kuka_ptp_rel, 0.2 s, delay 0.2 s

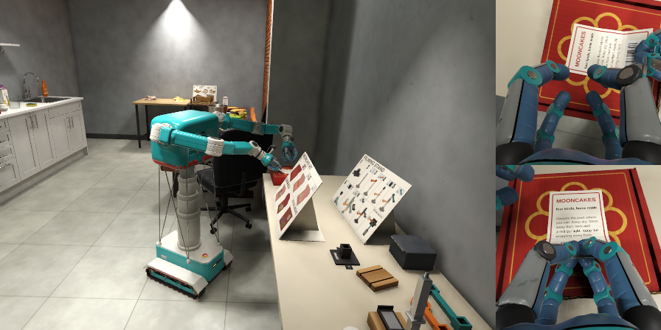R joints 88 5 -83 66 -148 52 32, 586 167 77, 72 39 -57, -4 -80 -59, 0, tips 0 -5 122, 6 0 122, 0 6 123, -6 0 122. L joints 59 56 -42 82 -92 63 -65, 623 259 111, 42 -48 -77, -18 -87 45, 30, tips 0 22 123, 22 0 123, 0 -22 123, -21 0 123. Torso joints 389. Base. Camera 1246 -1497 700, -44 84 -32, 88 48 3

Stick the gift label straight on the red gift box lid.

R: PTP_REL {A1 -0.02, A2 0.05, A3 0.00, A4 0.01, A5 0.01, A6 -0.05, A7 -0.01}
R: SET_thumb({thumb_x 0.0, thumb_y 0.8, thumb_z -1.9})
L: PTP_REL {A1 1.51, A2 -2.41, A3 -1.04, A4 -2.09, A5 -1.18, A6 -0.23, A7 0.49}
